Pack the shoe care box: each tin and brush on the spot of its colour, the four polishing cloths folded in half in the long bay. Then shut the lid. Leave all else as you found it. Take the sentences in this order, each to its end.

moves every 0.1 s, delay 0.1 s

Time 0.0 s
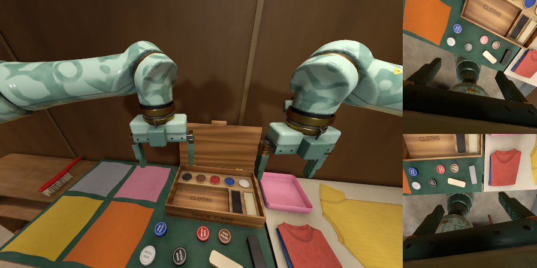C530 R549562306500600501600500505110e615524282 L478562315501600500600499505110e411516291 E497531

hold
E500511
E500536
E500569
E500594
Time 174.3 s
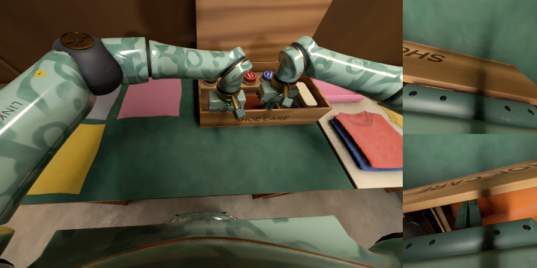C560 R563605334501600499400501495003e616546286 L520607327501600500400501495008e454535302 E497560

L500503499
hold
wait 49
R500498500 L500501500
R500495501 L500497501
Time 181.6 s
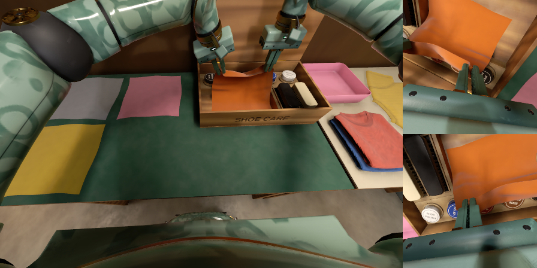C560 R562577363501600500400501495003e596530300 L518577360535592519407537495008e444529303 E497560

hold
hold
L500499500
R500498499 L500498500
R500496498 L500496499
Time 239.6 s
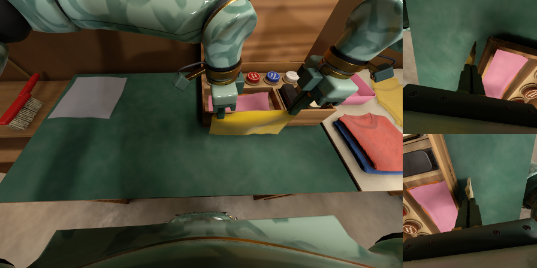C560 R565576312490600499505499400002e629530270 L514576310511599500495501600002e438512300 E497560

R501503515501501501500 L502502517501501500500
R501503517 L502503519501502500500
R501504518501501500500 L501503519
R500505519 L500504519
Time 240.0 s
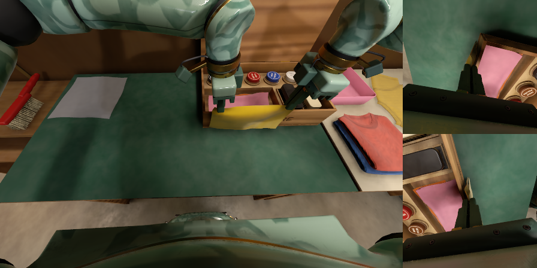C560 R566577318489599499503500400002e627531272 L515578317511599500497500600002e439513300 E497560

R499504519501501500500 L500504519
R499504519 L500504519
R499505518 L500504519
R499505519 L499505519
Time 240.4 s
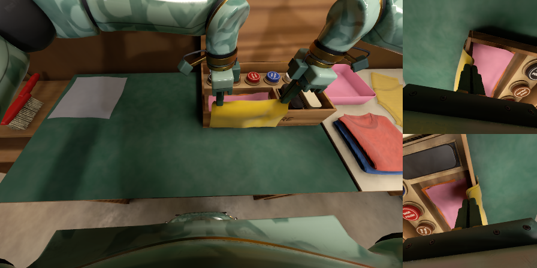C560 R566580328490599500502500400002e623531278 L514580326511599500498500600002e442516301 E497560

R499506519 L499507519
R499506518 L499507518
R499507518 L499507518
R499508518 L499507518
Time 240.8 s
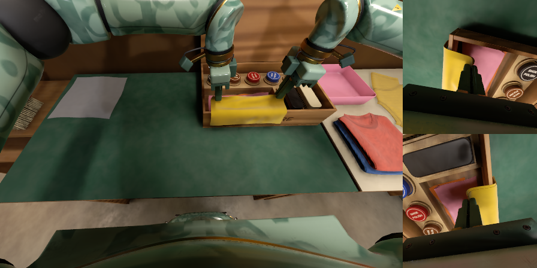C560 R566582334490599500502500400002e621532281 L514582333511599500498500600002e444518301 E497560

R499509518 L499509518
R499509517 L500509517
R499509517 L500509517
R499509517 L499510516
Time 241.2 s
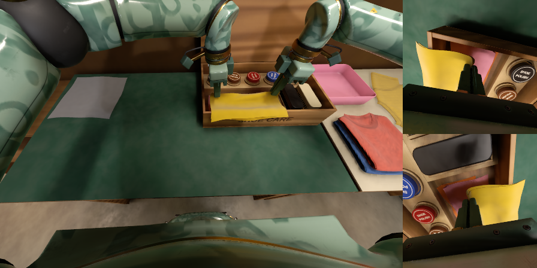C560 R565586342490599500502500400002e617533285 L514586341511599500498500600002e448522302 E497560

R499511516 L499511516
R499512515 L499512516
R499513514 L500513514
R499513513 L500514513
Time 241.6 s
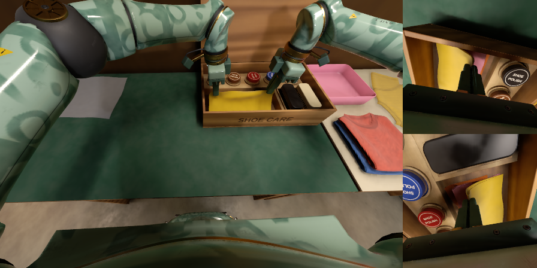C560 R565591349490599500502500400002e612535289 L513591348511599500498500600002e452526302 E497560

R499514511 L500514511
R499513508 L500512509500500500500
R500509506 L500509505
R500505503 L499505503
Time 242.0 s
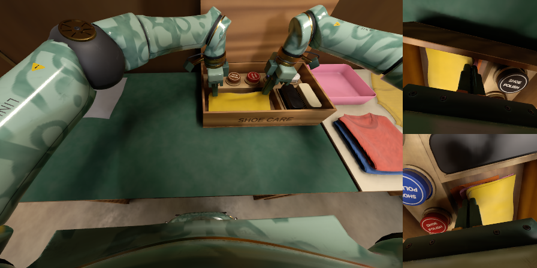C560 R565597353490599500502500400002e609538292 L513597352511599500498500600002e457531301 E497560

L500502501
R500500500 L500500500
hold
hold
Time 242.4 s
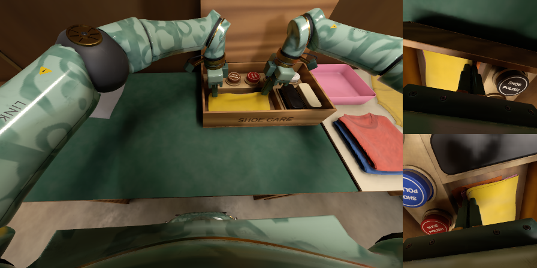C560 R565598354490599500502500400002e608539293 L513598353510599500498500600002e459533301 E497560

hold
hold
hold
L501499499
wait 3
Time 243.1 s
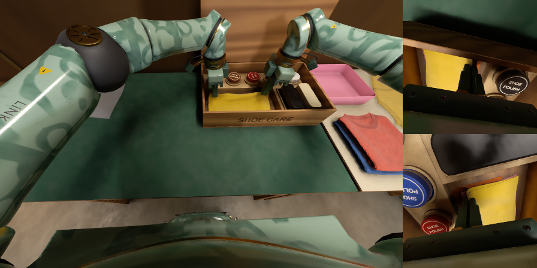C560 R565598354490599500502500400002e608539293 L514598353510599500498500600002e459533301 E497560

R499499499500500500514 L499499500500500500514
hold
hold
hold
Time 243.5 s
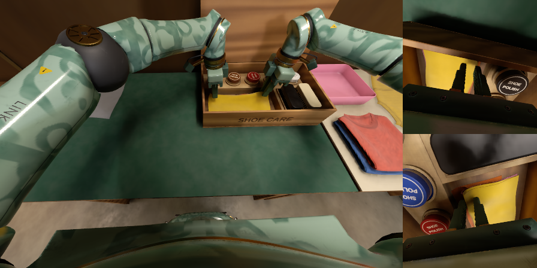C560 R565598354490599500502500400016e608539293 L513598353510599500498500600016e459533301 E497560

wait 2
R500499501 L500499500
R500498503 L500498502
R500494506500499500503 L500494505500500500503
R500489509 L500490508
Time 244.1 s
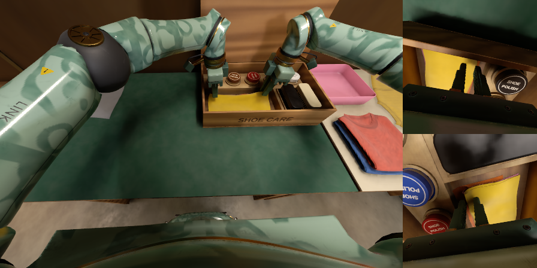C560 R565597355490599500502500400017e608539293 L513597354510599500498500600016e459533301 E497560

R500483508500500500504 L500483508500500500507
R499476503 L500476503
R499472495500500500504 L498472495501500500504
R498472486 L496473487
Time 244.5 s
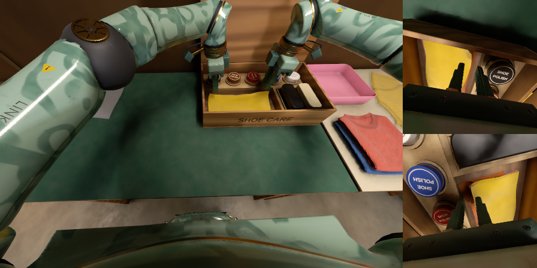C560 R565590357490599500503500400028e606535295 L513590356510599500498500600027e463530300 E497560

R498476480500500500504 L495476481500500500504
R499479478 L495478477
R499482479 L496481478
R498484481 L496484481
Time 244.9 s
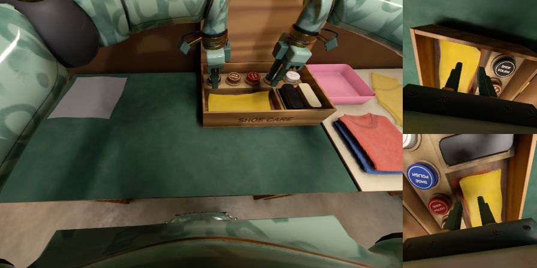C560 R564580350490599500503501400032e610531291 L512580348511599501498499600031e453521301 E497560

R499488486500500500503 L497489485499500500503
R499492490 L498493490
R500496494 L499496495
L500498498500500500500
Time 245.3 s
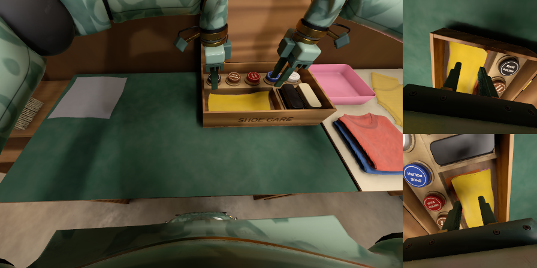C560 R563576345490599501503501400035e614528288 L511576343511599500498500600034e447517301 E497560

L500499499
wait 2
B500502500
B500508500
B500518500
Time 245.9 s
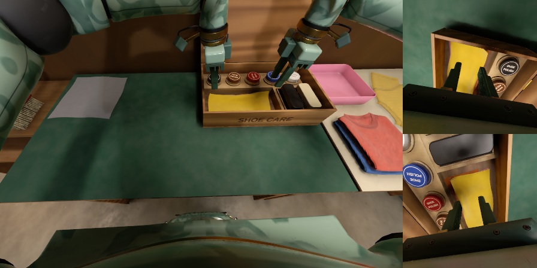C560 R563576344490599500503501400035e614528288 L511576343511599500498500600034e447516301 E497560

B501529500
B501538500
B501546499
B501554499
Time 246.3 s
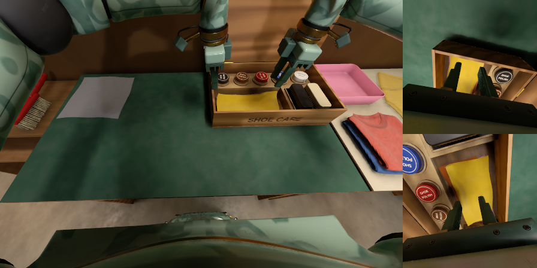C560 R563576344489599500503501400035e614528288 L511576343510599500498500600034e447516301 E497560

B502561499
B502566500
B502569500
B501571500
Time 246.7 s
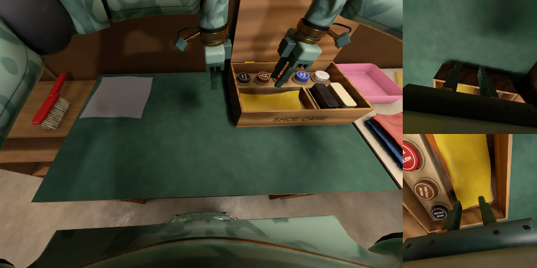C560 R564576344490599500503501400035e614528288 L511576343511599500498500600034e447516301 E497560

B501572499
B502572499
B502569500
B502565500
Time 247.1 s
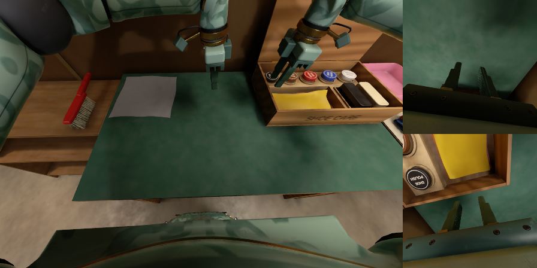C560 R564576344490599500503501400035e614528288 L511576343511599500498500600034e447516301 E497560

B501560500
B501554499
B501546500
B501537500
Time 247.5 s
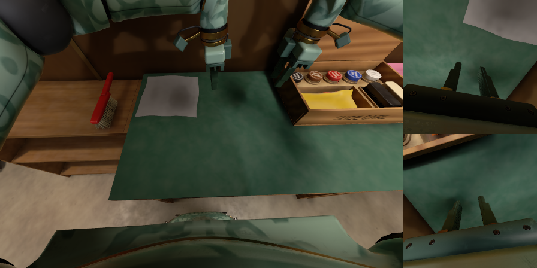C560 R564576344490599500503501400035e614528288 L511576343511599500498500600034e447516301 E497560

R501500500 B501527500
B500518500
hold
hold
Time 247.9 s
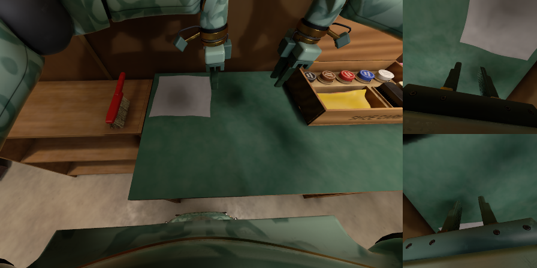C560 R564576344490599500503500400035e614528288 L511576343511599500498500600034e447516301 E497560

hold
hold
hold
hold
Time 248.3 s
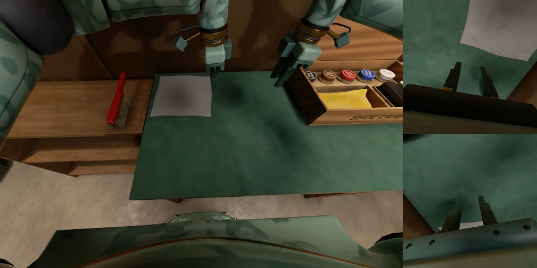C560 R563576344490599500503500400035e614528288 L511576343511599500498500600034e447516301 E497560

hold
R496500500 L496500500
R490500501 L490500501
R480500502 L480500503
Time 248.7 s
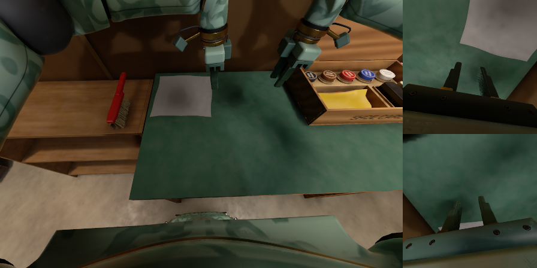C560 R563576345490599500503500400035e613528288 L510576343511599500498500600034e446516301 E497560

R472500504 L471500505
R463501505 L461501506
R457502506500501500500 L456501507
R454502506 L453501508
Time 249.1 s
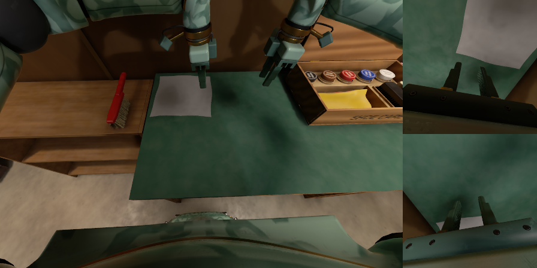C560 R552576346490599500503500400035e607528294 L499576345511599500498500600034e437516301 E497560

R454501506 L453502508500501500500
R454501506 L453502507
R454501506 L453501507
R454502507 L453502508
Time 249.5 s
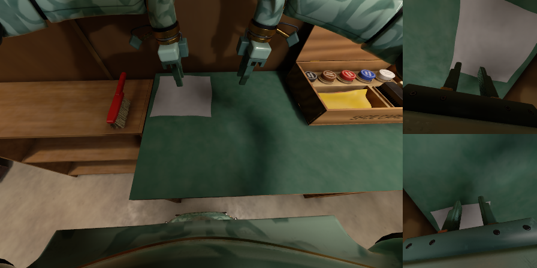C560 R533577349490599500502500400035e593529302 L480578348511599500498500600034e422516299 E497560

R455505508500501501500 L454505510
R460514512 L460514513
R467524516 L469523517500501501500
R478533519501501500500 L480533520
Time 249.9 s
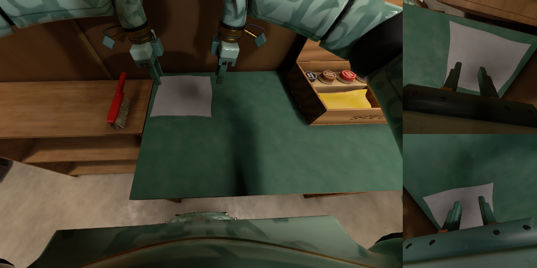C560 R515580353489599499501499400035e576530307 L461580353511599500498500600034e412518296 E497560

R488538520 L490537521500501500500
R494535518 L496535519500501500500
R496530515 L497529516
R497521511501501500500 L498520511
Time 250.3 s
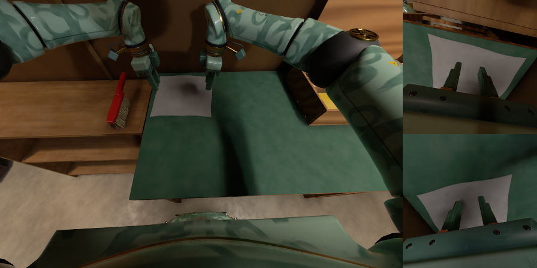C560 R508594361490599499500499400035e563538308 L455595361511599499500501600034e416527299 E497560

R499513507 L500512507
R500505503 L501505503
hold
L500499500
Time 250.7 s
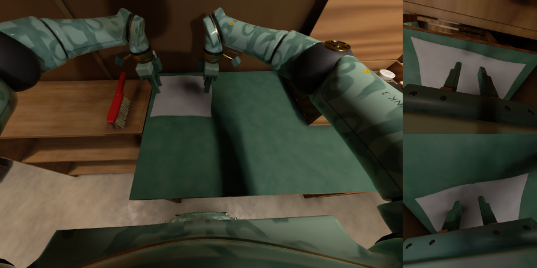C560 R507601365490599500499500400035e558541308 L454601365510599500500500600034e420532300 E497560

hold
hold
R501502500 L500502499
R501506499 L500506499500501500500
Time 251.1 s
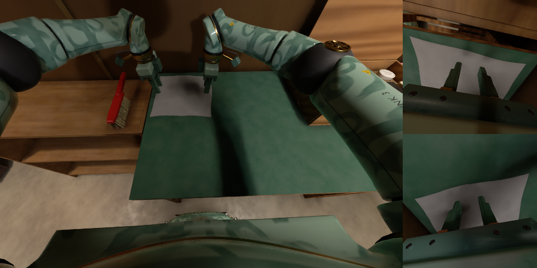C560 R507601365490599500499500400035e558542308 L454601365510599500500500600034e420532301 E497560

R500512499499500500500 L500511500499501500500
R501515499 L501514500
R501512499 L501513500
R501508499500501500500 L500509500
